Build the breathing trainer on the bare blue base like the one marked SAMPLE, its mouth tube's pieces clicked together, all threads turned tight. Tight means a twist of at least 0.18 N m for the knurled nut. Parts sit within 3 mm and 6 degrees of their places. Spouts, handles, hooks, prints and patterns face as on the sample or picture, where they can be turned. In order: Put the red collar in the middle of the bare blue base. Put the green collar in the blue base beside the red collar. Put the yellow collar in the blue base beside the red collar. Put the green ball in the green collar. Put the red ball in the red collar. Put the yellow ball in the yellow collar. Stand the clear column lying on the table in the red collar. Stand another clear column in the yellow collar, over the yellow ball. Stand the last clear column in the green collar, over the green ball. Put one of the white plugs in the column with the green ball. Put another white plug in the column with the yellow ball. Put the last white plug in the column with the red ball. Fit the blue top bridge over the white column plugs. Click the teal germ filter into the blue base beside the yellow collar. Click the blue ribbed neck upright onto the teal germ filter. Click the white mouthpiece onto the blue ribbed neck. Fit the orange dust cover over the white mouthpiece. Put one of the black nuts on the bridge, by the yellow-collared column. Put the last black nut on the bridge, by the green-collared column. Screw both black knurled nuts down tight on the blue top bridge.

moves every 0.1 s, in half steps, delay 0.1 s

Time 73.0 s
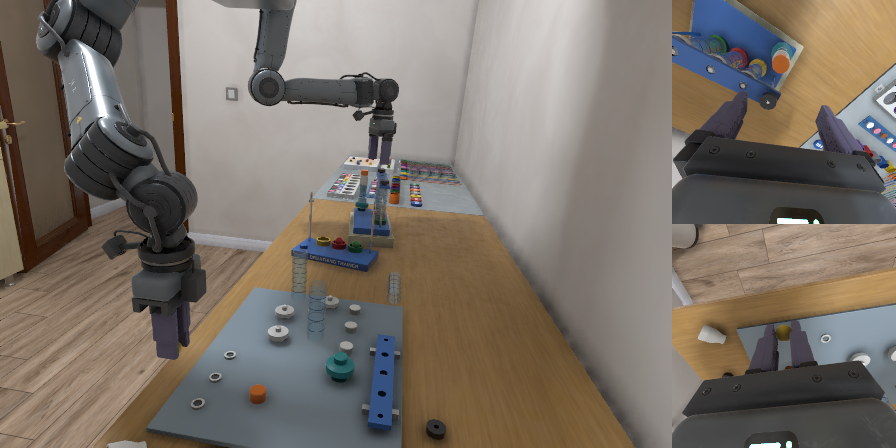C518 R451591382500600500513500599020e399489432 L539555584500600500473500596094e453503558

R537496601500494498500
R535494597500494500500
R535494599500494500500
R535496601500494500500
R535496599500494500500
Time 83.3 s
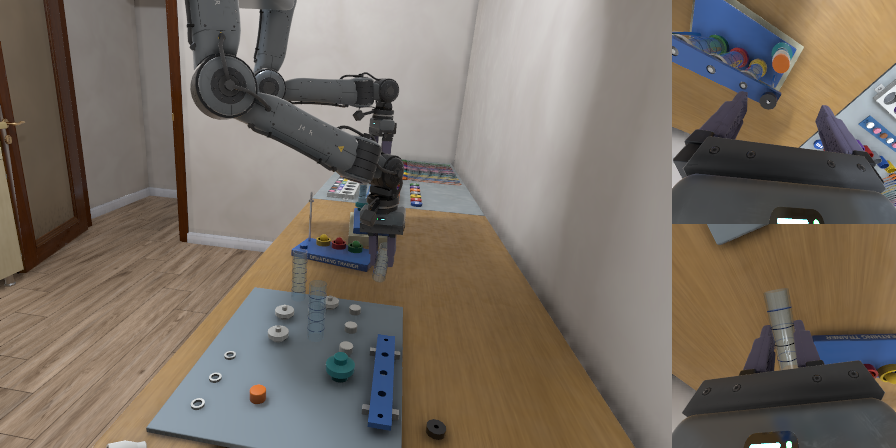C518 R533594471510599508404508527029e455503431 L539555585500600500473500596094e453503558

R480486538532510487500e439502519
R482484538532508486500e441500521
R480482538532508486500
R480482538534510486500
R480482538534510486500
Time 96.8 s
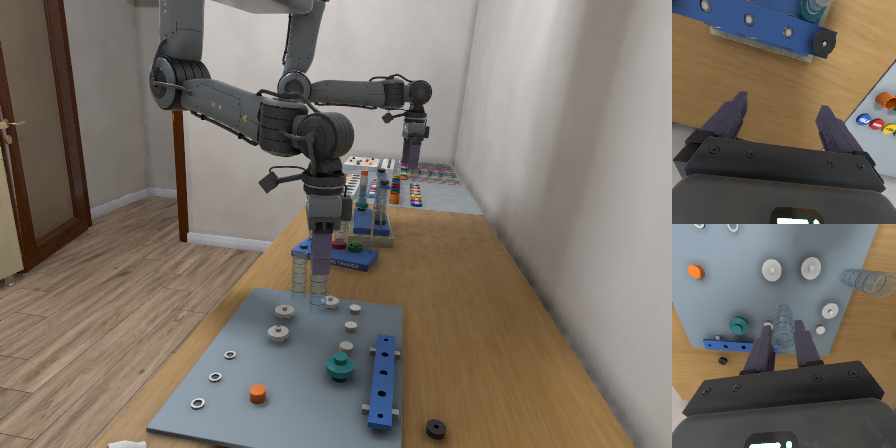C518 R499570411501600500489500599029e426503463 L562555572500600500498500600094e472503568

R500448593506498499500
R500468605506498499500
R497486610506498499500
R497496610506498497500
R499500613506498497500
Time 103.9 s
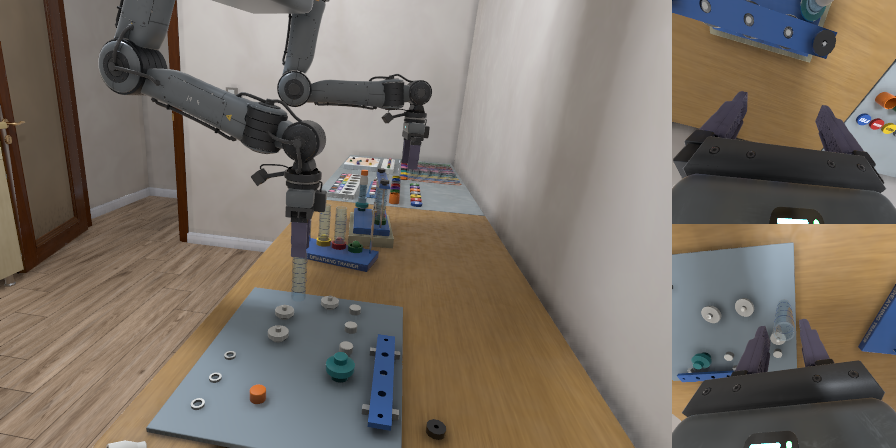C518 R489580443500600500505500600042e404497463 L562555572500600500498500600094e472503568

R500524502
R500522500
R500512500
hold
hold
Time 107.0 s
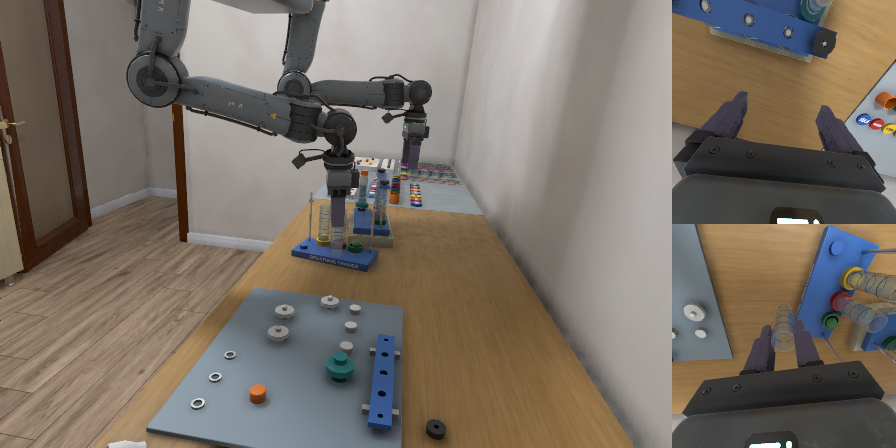C518 R509573484505599511491489599029e421502462 L562555572500600500498500600094e472503568

R543488585509492495500
R539492579508492497500
R528506554504494498500
R515518526502498498500
R503516508
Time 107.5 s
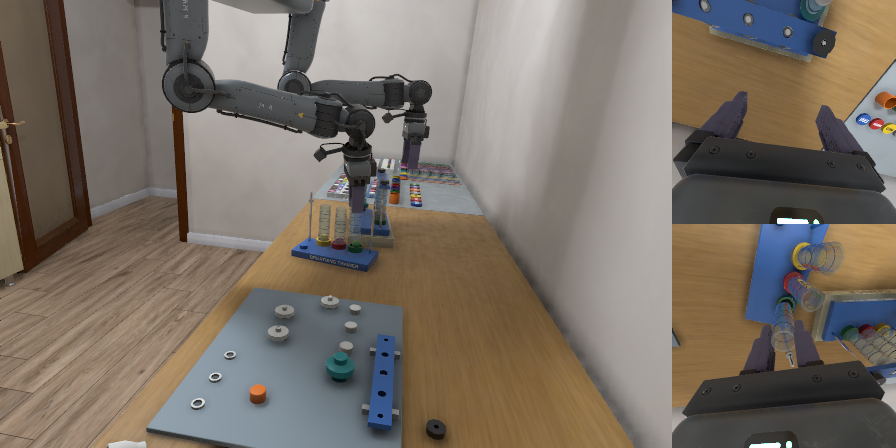C518 R519572502507598517485484598029e430503467 L563555572500600500498500600094e472503568

R500506502
R500500500
hold
R500500500
R500506500
R502514502
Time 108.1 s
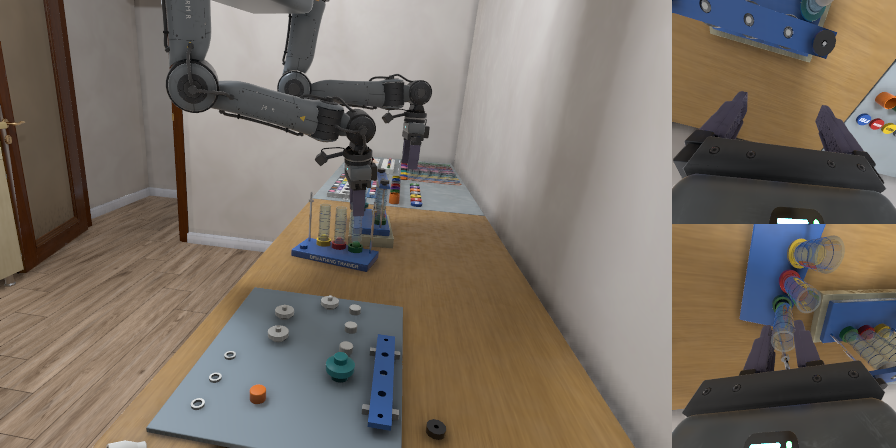C518 R519575504507598518485484597029e431503468 L562555572500600500498500600094e472503568

R502516502
R502514502
R500512502502500500500
R500508500
R498504498
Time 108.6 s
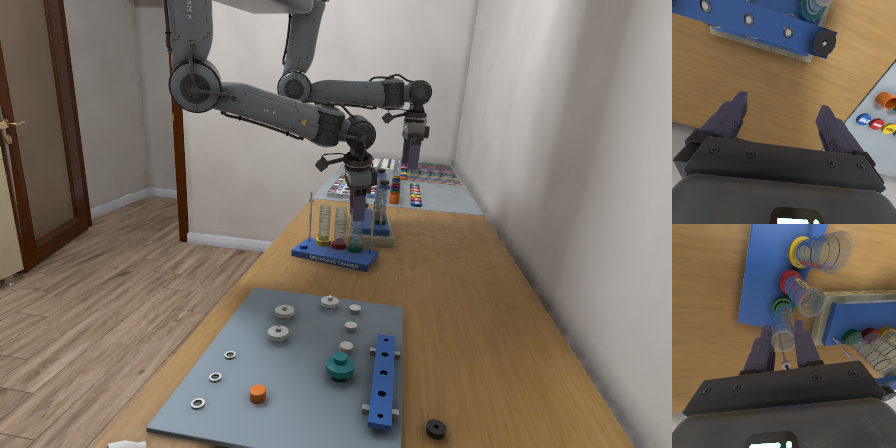C518 R520578504507598518485483597029e432503469 L562555572500600500498500600094e472503568

R498502496
R498502496
R500502498498500500500
R504504504492498503500
R505502511483500506500
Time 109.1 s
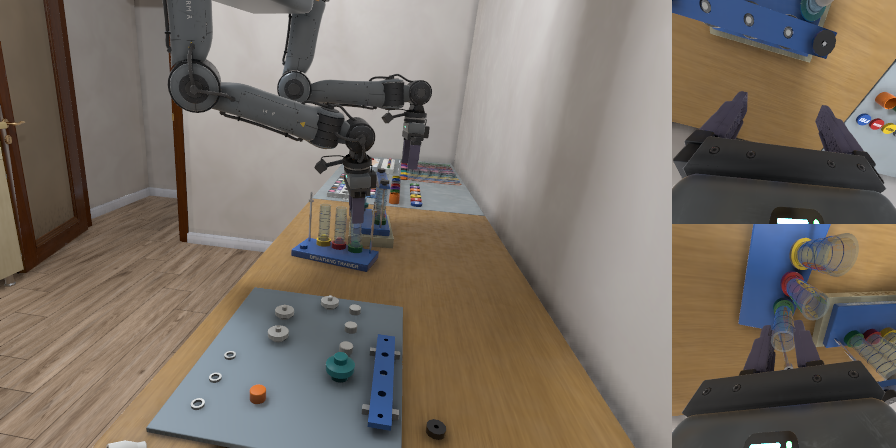C518 R519579504507598517484484598029e433503468 L562555572500600500498500600094e472503568

R506502515479500508500
R506504515481500508500
R503504510487500507500
R501504506492500503500
hold
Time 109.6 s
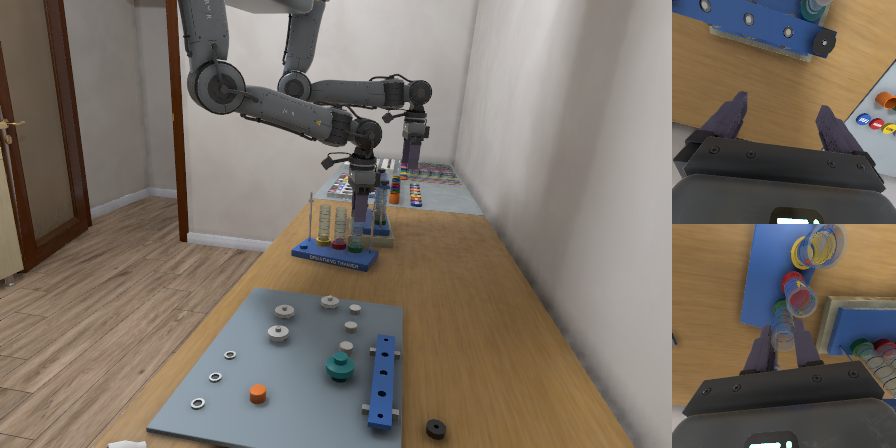C518 R521580507500600502485498599029e443503464 L563555572500600500498500600094e472503568

hold
hold
R498502500500500500510
R498502500500500500508
hold
hold
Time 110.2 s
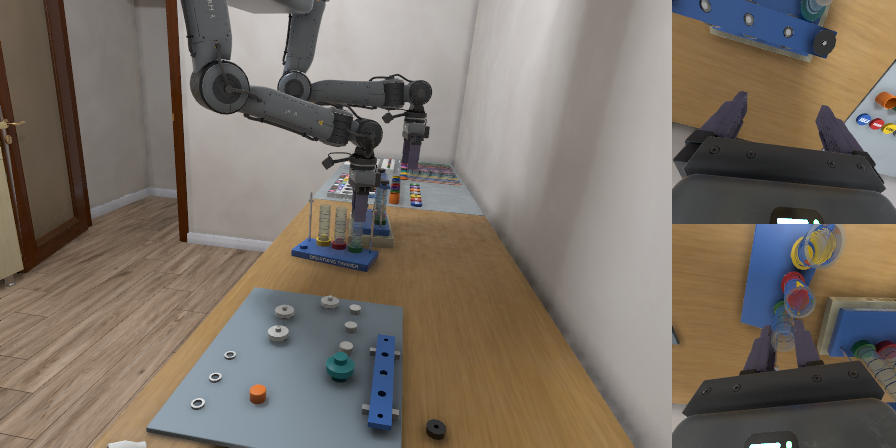C518 R521580507500600500485500599029e445503464 L562555572500600500498500600094e472503568

hold
hold
R502496500
R502482500
R500464496500500500511
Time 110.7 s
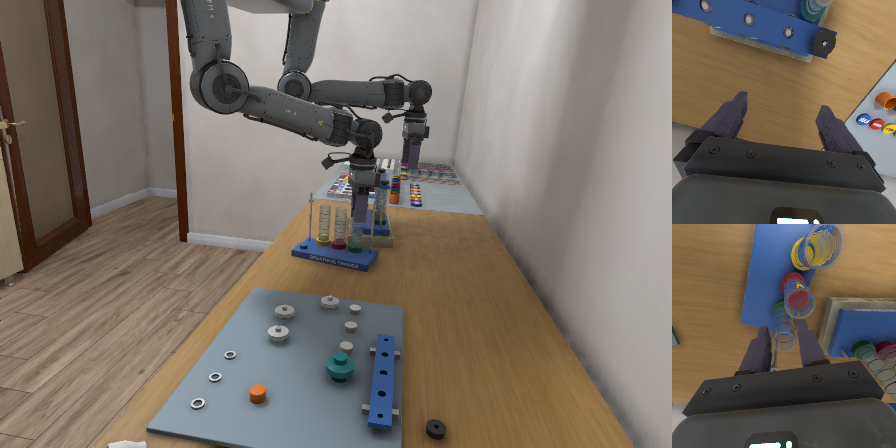C518 R521579507500600500485500599037e444503464 L562555572500600500498500600094e472503568

R494446479
R489440458500502500500
R485464434500506500500
R482492413500506502500
R477512405500506502500
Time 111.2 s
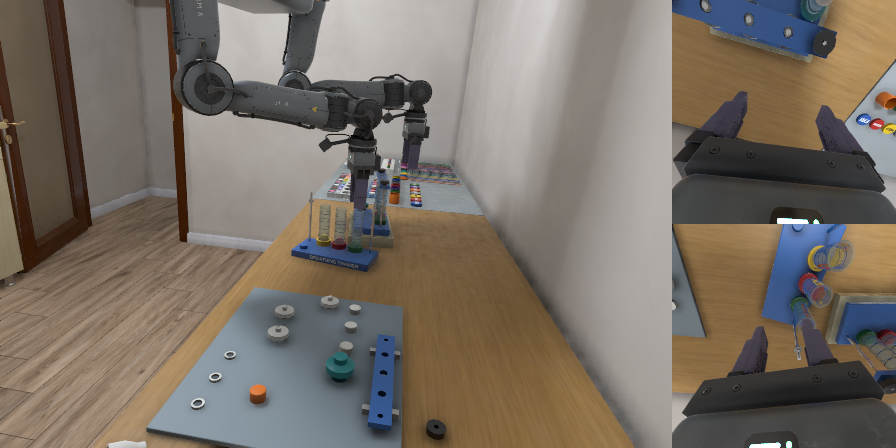C518 R518568493500600500488500599048e436504456 L562555572500600500498500600094e472503568

R479520405500506500500
R479522405500508500500
R479520405498508500500
R479520403498506500500
R479522405500506500500
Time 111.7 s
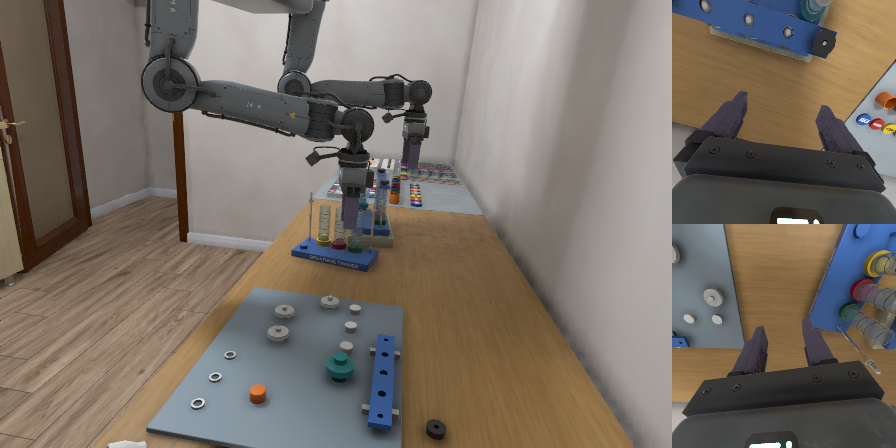C518 R512574466500600500494500600048e424503455 L562555572500600500498500600094e472503568

R480522407500506500500
R480522407498506500500
R480532411498506500500
R481546419500506500500
R487560438500504500500
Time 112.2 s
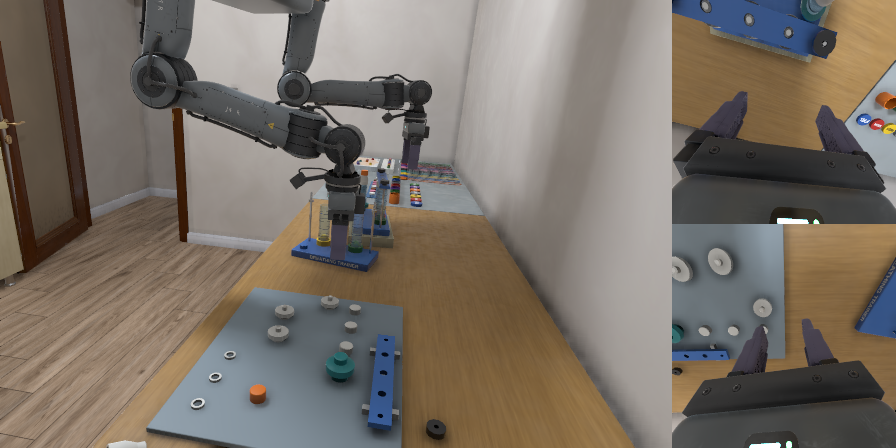C518 R506583441500600501500499600048e421503459 L562555572500600500498500600094e472503568

R492568461498504500500
R496560479
R499542492
R500520498
R500506500
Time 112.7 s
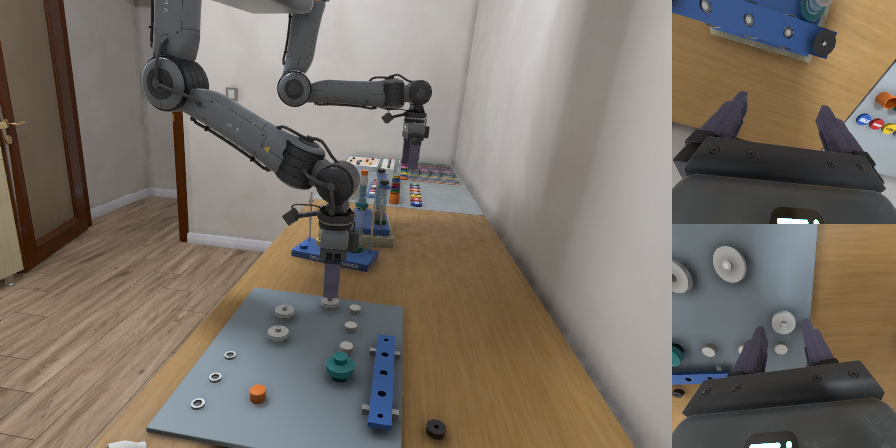C518 R505596436500600500502500600048e426503458 L562555572500600500498500600094e472503568

hold
hold
R500514500
R500530500
R500534500
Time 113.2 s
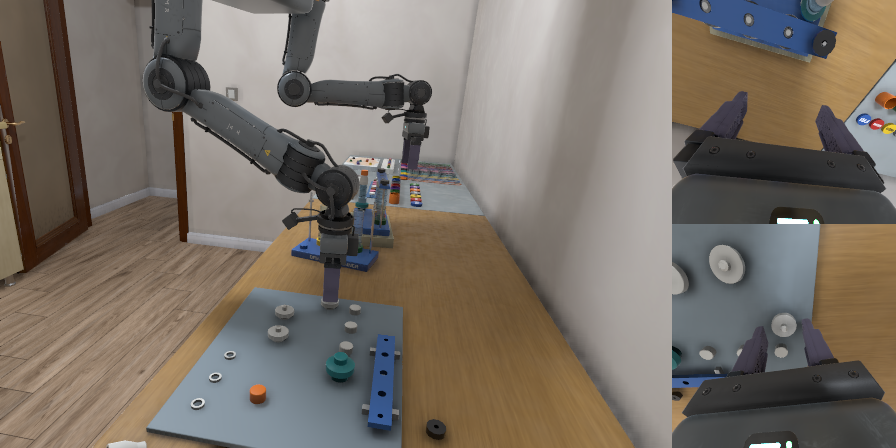C518 R505600436500600500502500600048e427503457 L562555572500600500498500600094e472503568

R502530500
R500518500
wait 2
R500500500500500500460
R500500500500500500460
R500500500500500500460
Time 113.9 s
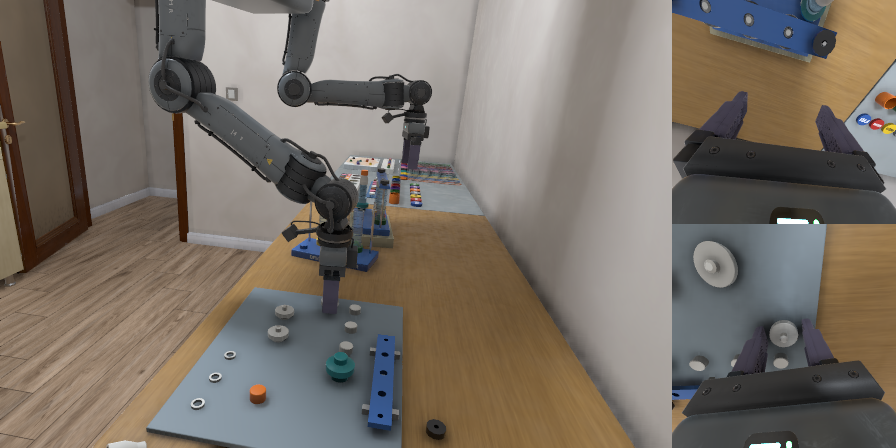C518 R505604436500600500502500600048e429504457 L562555572500600500498500600094e472503568

hold
R500500500500500500465
hold
R500496500
R500480500
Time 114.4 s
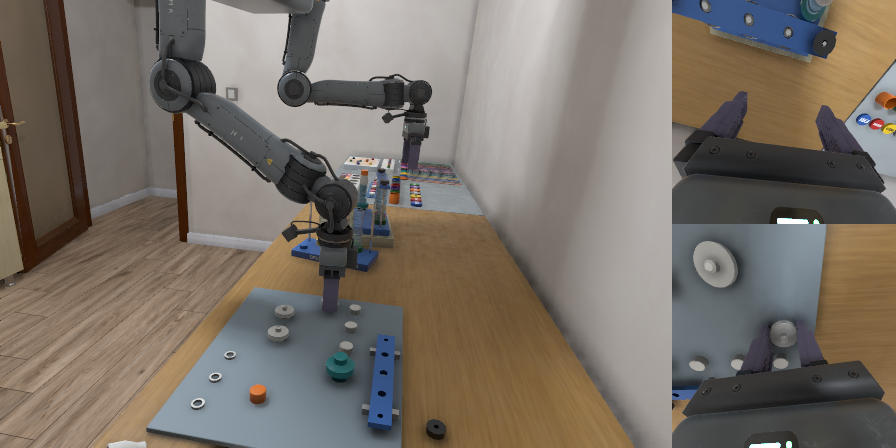C518 R505604436500600500502500600034e429504457 L562555572500600500498500600094e472503568

R502458502
R502434514500498500500
R507416529500496500500
R510418553500494500500
R516432574500492500500
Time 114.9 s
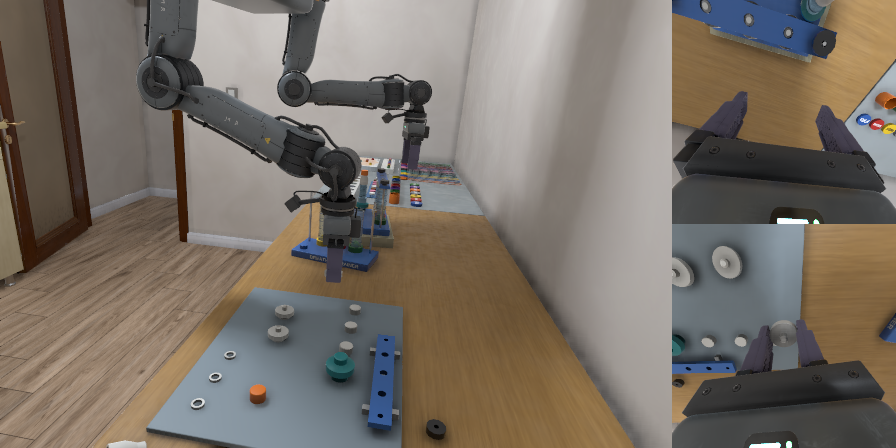C518 R506587440500600500500500600034e423503458 L562555572500600500498500600094e472503568

R520452591502488502500
R523468599502488502500
R525474601500488500500
R522476603500488500500
R522478603500488500500
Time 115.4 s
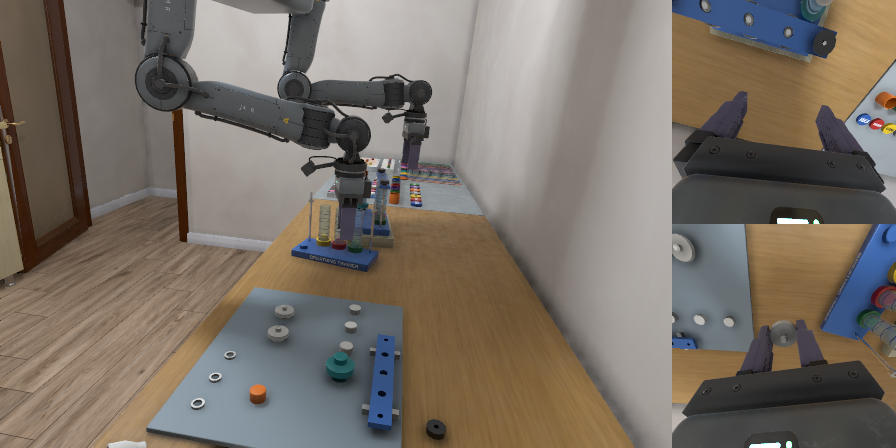C518 R512575469500600499488501599034e425503454 L562555572500600500498500600094e472503568

R524478605502486500500
R524478603502486500500
R523476601502488500500
R521478599500488500500
R520482591500490500500
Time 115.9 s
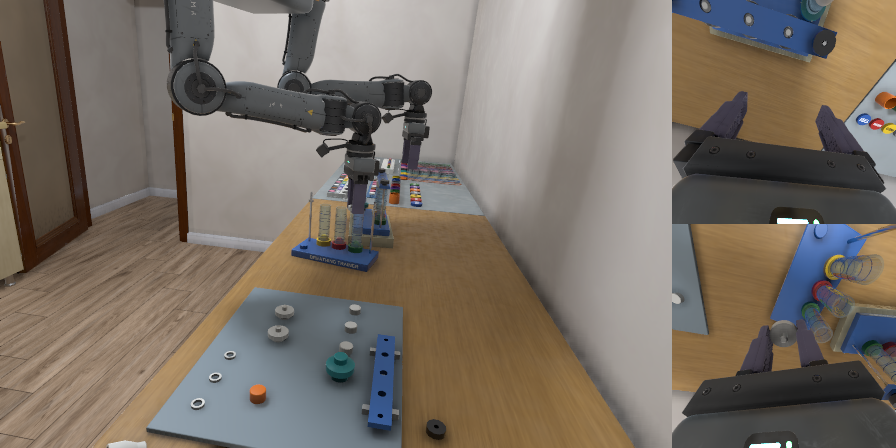C518 R518570495500600500477500597034e436504456 L562555572500600500498500600094e472503568

R515498564502492500500
R508514535
R502514514500498500500
hold
hold
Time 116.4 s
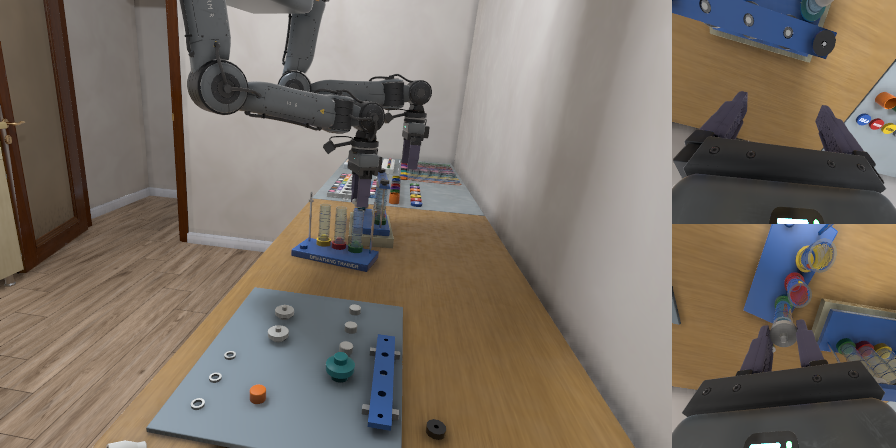C518 R521570507500600500472500596034e445503461 L562555572500600500498500600094e472503568

hold
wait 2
R500510498
R500520498500500502500
R498518500
R500512500
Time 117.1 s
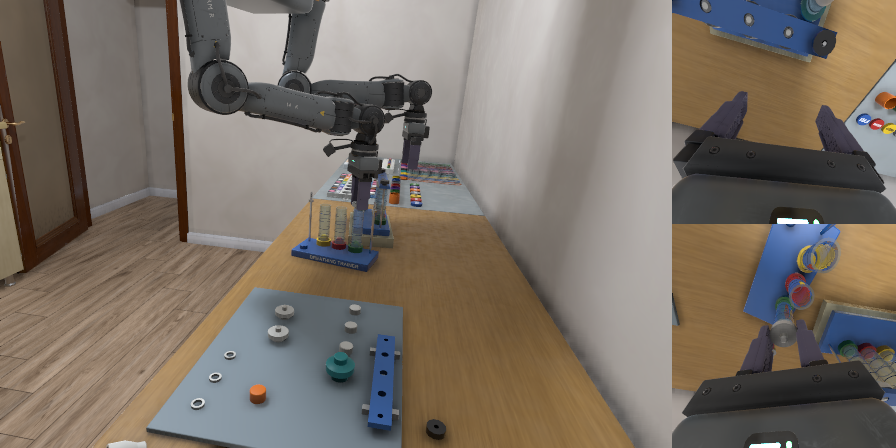C518 R521573507499600500472500596034e445503462 L562555572500600500498500600094e472503568

R498510498
R498512498
R496514498
R496514498
hold
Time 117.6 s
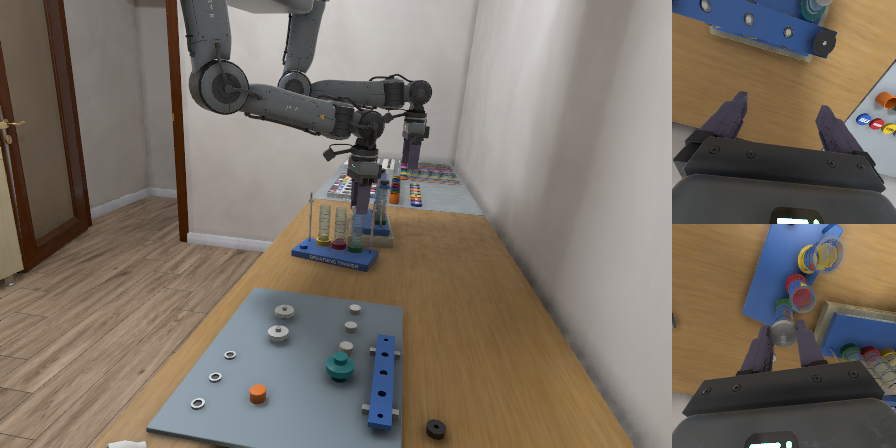C518 R521575507499600500472500596034e445503462 L562555572500600500498500600094e472503568

R496512498498500502500
hold
hold
R496506500500500500500
R498502502500500500510
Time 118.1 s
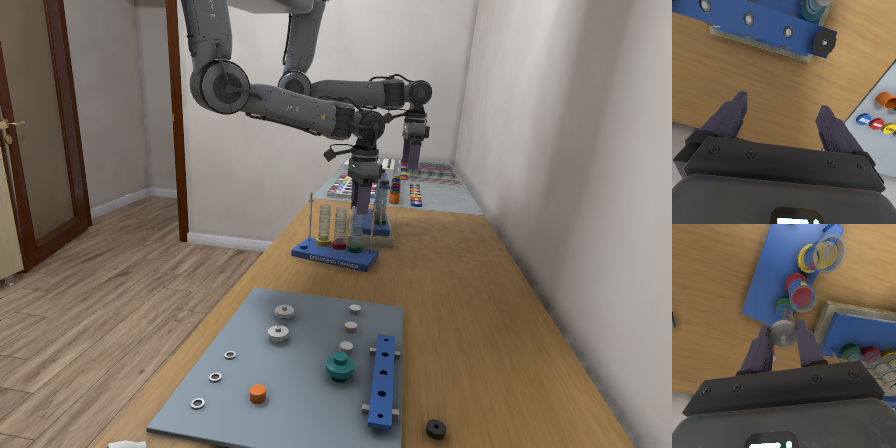C518 R521575507499600499472500596034e445503462 L562555572500600500498500600094e472503568

R498500502500500500509
hold
hold
hold
hold
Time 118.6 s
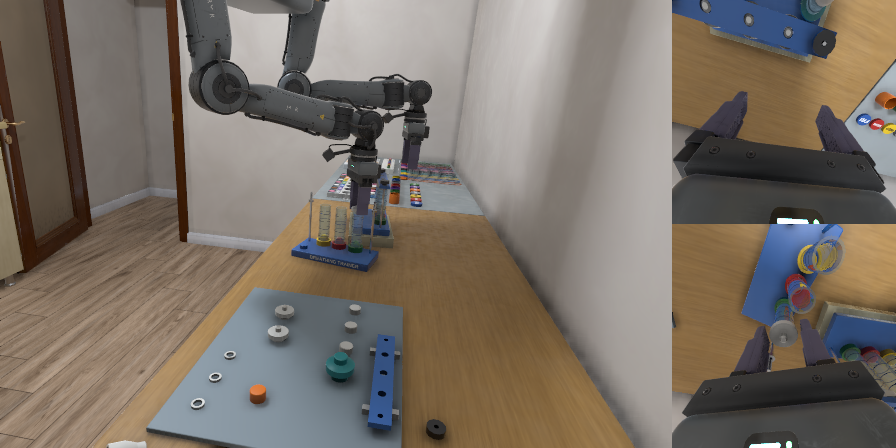C518 R521575507499600499472501596044e445503462 L562555572500600500498500600094e472503568

R500498500
R500482500
R499464494500500500505
R491458471500504500500
R480464445500506500500
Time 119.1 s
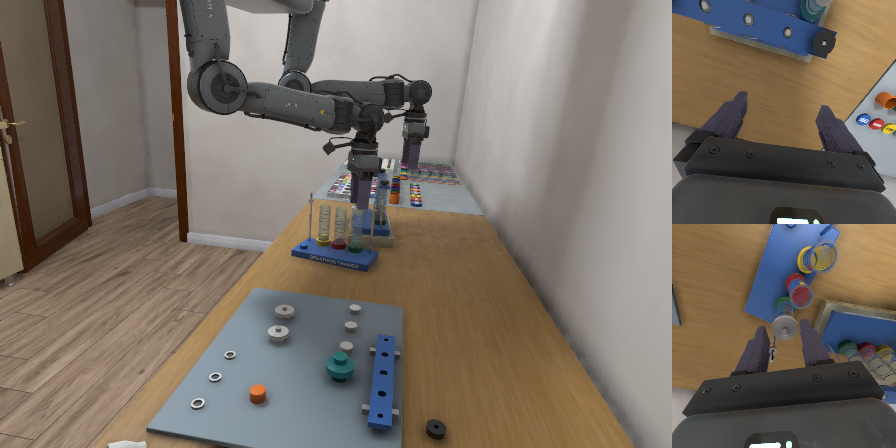C518 R520569505499600500473500596047e443504459 L563555572500600500498500600094e472503568

R470490424500508502500
R468518414500510500500
R466530410500512500500
R464530407500512500500
R466530410500510500500
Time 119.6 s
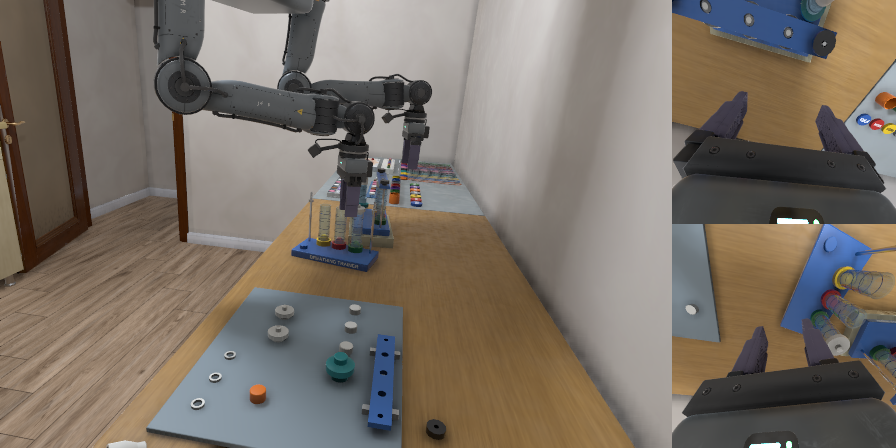C518 R512571484499600500481500598048e430504453 L562555572500600500498500600094e472503568

R466530410498510500500
R466530410498510500500
R468528410500510500500
R468530412500512500500
R466530410498512500500
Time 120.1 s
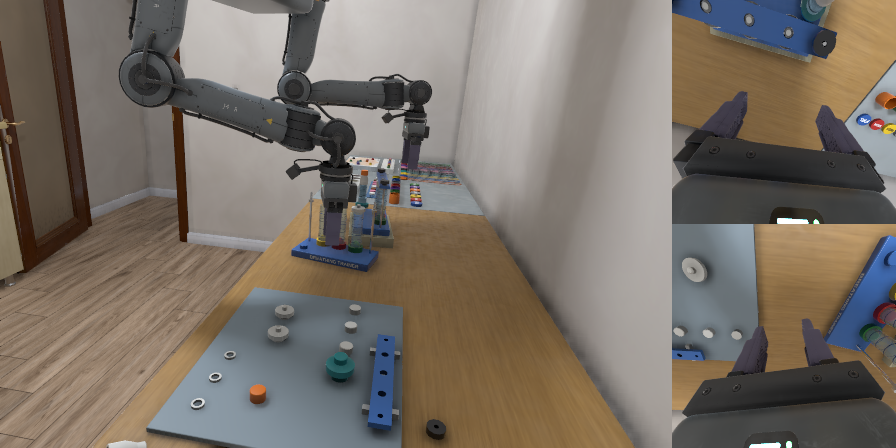C518 R502580456499600500493500600048e415501456 L562555572500600500498500600094e472503568

R466530408498510500500e484496530
R466528410500510498500e496498534
R468528412500510498500e503500525
R466530410498512500500e513502514
R468530410498512500500e519504506
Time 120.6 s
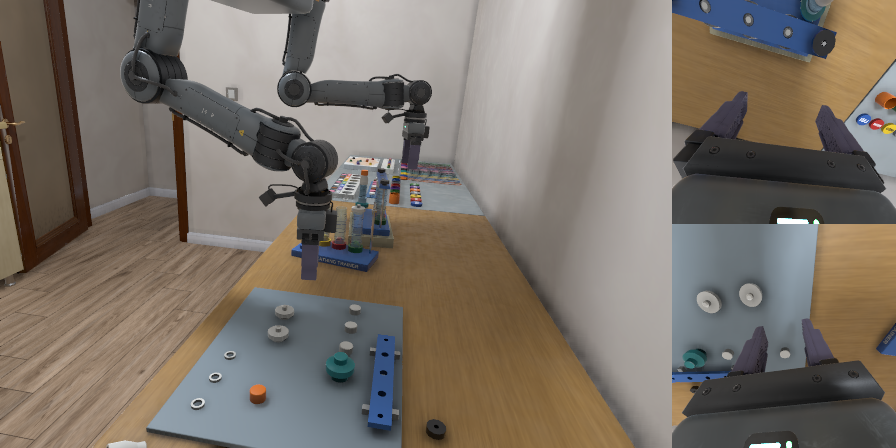C518 R492588430500600500503500600048e415501464 L562555572500600500498500600094e472503568

R468528410500510500500
R468526414500510500500
R471524420500510500500
R479518439500506500500
R486512460498504500500
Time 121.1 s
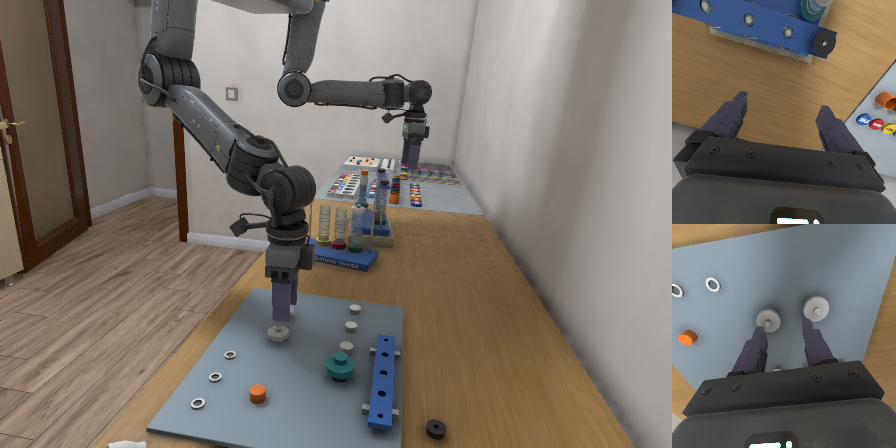C518 R484595410500600501512499599048e421502462 L562555572500600500498500600094e472503568

R492508481
R497502494
hold
hold
R500516500
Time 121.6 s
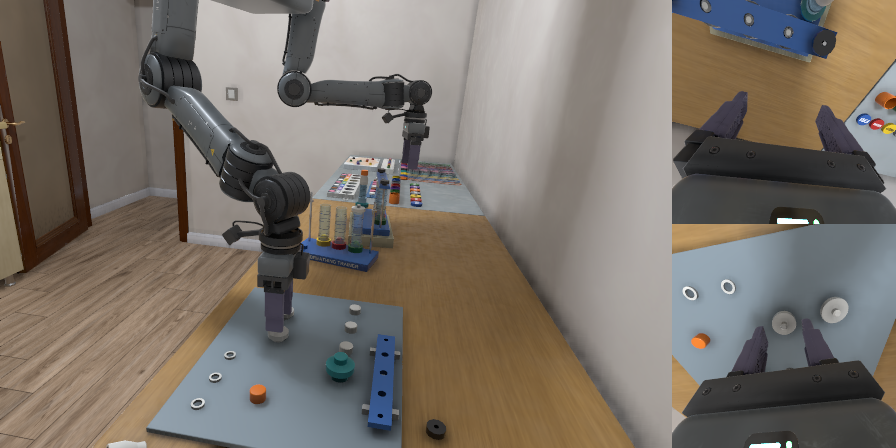C518 R483596406500600500513500599048e422503460 L562555572500600500498500600094e472503568

R500530500
R502532500
R502530500
R500518500
hold
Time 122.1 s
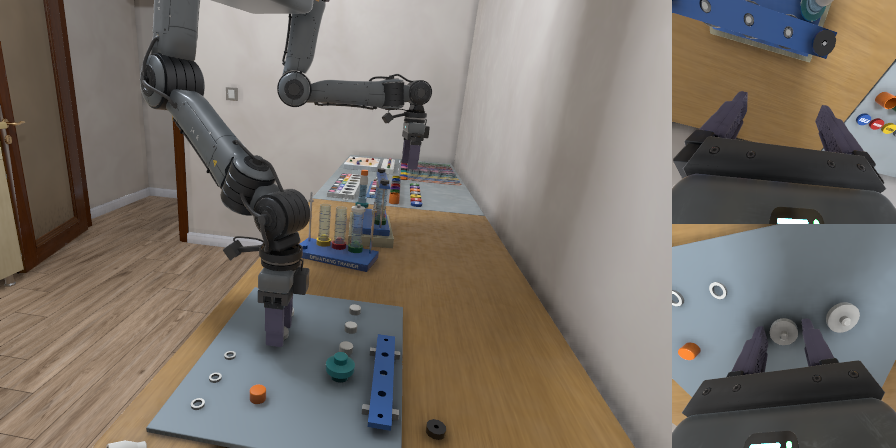C518 R483604406500600500513500599048e424503457 L562555572500600500498500600094e472503568

hold
R500500500500500500460
R500500500500502500460
R500500500500502500460
R500500500500500500460
hold
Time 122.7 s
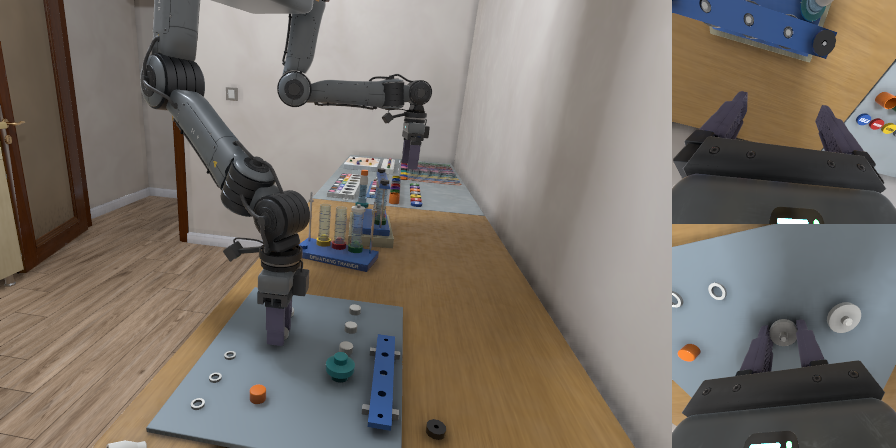C518 R483604406500600500513500599034e424503457 L562555572500600500498500600094e472503568

hold
R500498502
R500482504
R501464510500498500500
R506460539500496500500
R512464572502492500500
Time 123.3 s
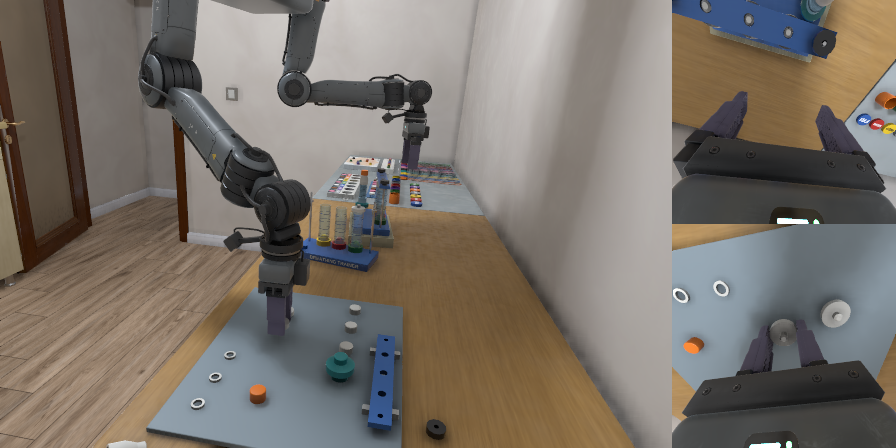C518 R483598407500600499512501599034e423503459 L562555572500600500498500600094e472503568

R514470590502490500500
R513472594500490500500
R513472596500490500500
R515474598500490500500
R515474598500490500500
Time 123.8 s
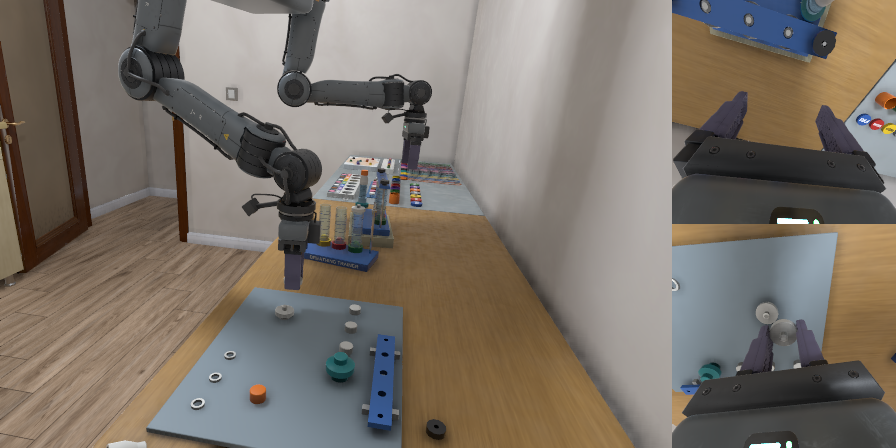C518 R487590433500600500503500600034e411500465 L562555572500600500498500600094e472503568

R515474596500488500500
R515474598502488500500
R515474598502490500500
R517474599500490500500
R515474598500490500500
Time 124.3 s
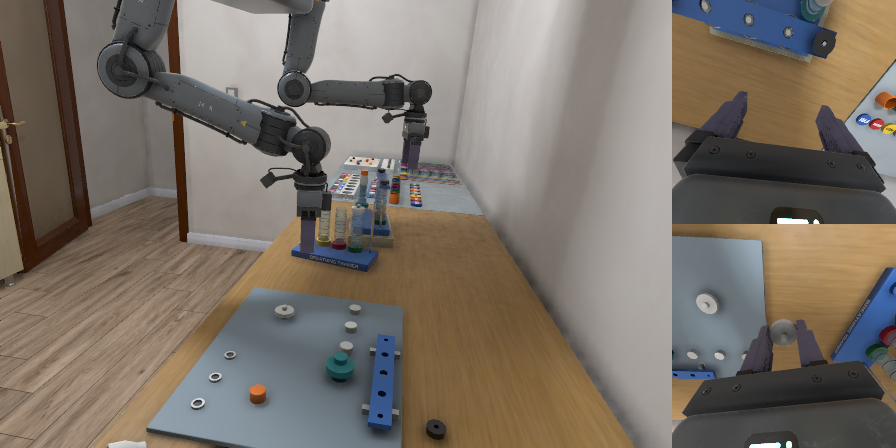C518 R492582463500600499492501600034e407499455 L562555572500600500498500600094e472503568

R515472598502488500500
R515472598502488500500
R515474598502490500500
R515474598500490500500
R515472600500488500500
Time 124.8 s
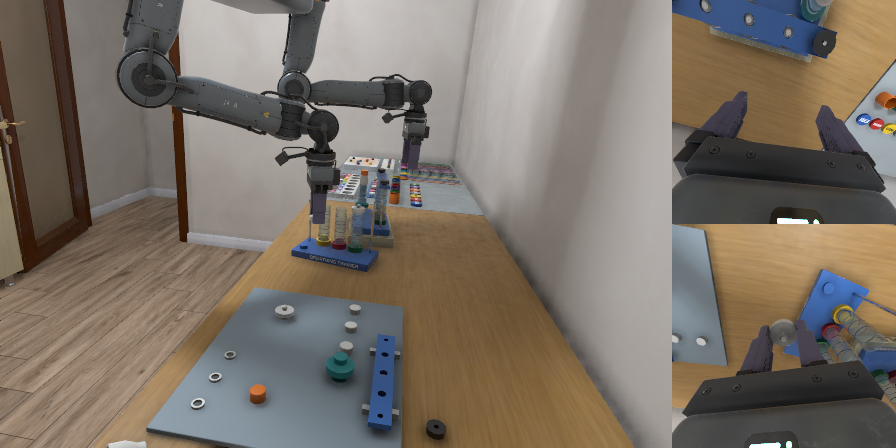C518 R495575488500600500483500598034e416501448 L562555572500600500498500600094e472503568

R515474598502488500500
R513474594502490500500
R510478586500492500500
R509496559500494500500
R506514533502496500500
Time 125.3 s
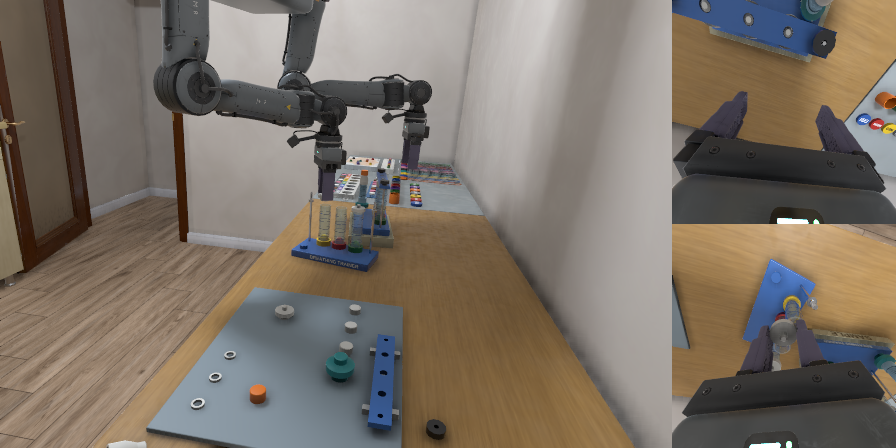C518 R499568513501600499473501596034e433504452 L562555572500600500498500600094e472503568

R500514514
hold
hold
hold
R500508498500500502500
R500514498498500504500
